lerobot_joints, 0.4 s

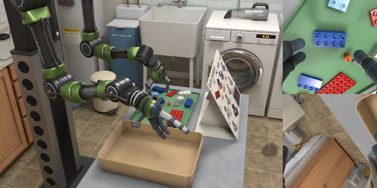R joints 18 6 105 -4 -29 -153, 676 -381 1058, 72 1 -69, -59 53 -60, 126, tips 0 -75 146, 12 74 147, -12 74 147. L joints -14 -9 109 -32 -74 -127, 451 184 874, 0 0 -100, 80 60 0, 74, tips 0 46 146, 12 -45 146, -12 -45 146. Torso joints 712. Base. Camera 871 -1201 1676, -30 82 -49, 94 33 -3
{"right_j1.pos": 17.8, "right_j2.pos": 6.2, "right_j3.pos": 104.7, "right_j4.pos": -3.7, "right_j5.pos": -29.0, "right_j6.pos": -153.1, "right_grip.pos": 100, "right_thumb_x.pos": 0.0, "right_thumb_y.pos": -74.9, "right_thumb_z.pos": 145.6, "right_index_x.pos": 11.5, "right_index_y.pos": 73.7, "right_index_z.pos": 146.7, "right_middle_x.pos": -11.5, "right_middle_y.pos": 73.7, "right_middle_z.pos": 146.7, "left_j1.pos": -14.4, "left_j2.pos": -9.0, "left_j3.pos": 108.7, "left_j4.pos": -31.7, "left_j5.pos": -74.5, "left_j6.pos": -126.8, "left_grip.pos": 59, "left_thumb_x.pos": 0.0, "left_thumb_y.pos": 46.2, "left_thumb_z.pos": 145.5, "left_index_x.pos": 11.5, "left_index_y.pos": -45.1, "left_index_z.pos": 146.5, "left_middle_x.pos": -11.5, "left_middle_y.pos": -45.1, "left_middle_z.pos": 146.5, "t1.pos": 711.6, "forward.pos": 0.0, "left.pos": 0.0, "turn_left.pos": 0.0}

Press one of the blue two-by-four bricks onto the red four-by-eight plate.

{"right_j1.pos": 17.8, "right_j2.pos": 6.1, "right_j3.pos": 104.7, "right_j4.pos": -3.7, "right_j5.pos": -29.0, "right_j6.pos": -153.1, "right_grip.pos": 100, "right_thumb_x.pos": 0.0, "right_thumb_y.pos": -74.8, "right_thumb_z.pos": 145.6, "right_index_x.pos": 11.5, "right_index_y.pos": 73.6, "right_index_z.pos": 146.8, "right_middle_x.pos": -11.5, "right_middle_y.pos": 73.6, "right_middle_z.pos": 146.8, "left_j1.pos": -14.5, "left_j2.pos": -9.0, "left_j3.pos": 106.3, "left_j4.pos": -32.5, "left_j5.pos": -73.0, "left_j6.pos": -124.4, "left_grip.pos": 59, "left_thumb_x.pos": 0.0, "left_thumb_y.pos": 46.5, "left_thumb_z.pos": 145.5, "left_index_x.pos": 11.5, "left_index_y.pos": -45.1, "left_index_z.pos": 146.1, "left_middle_x.pos": -11.5, "left_middle_y.pos": -45.1, "left_middle_z.pos": 146.1, "t1.pos": 711.5, "forward.pos": 0.1, "left.pos": 0.1, "turn_left.pos": 0.0}
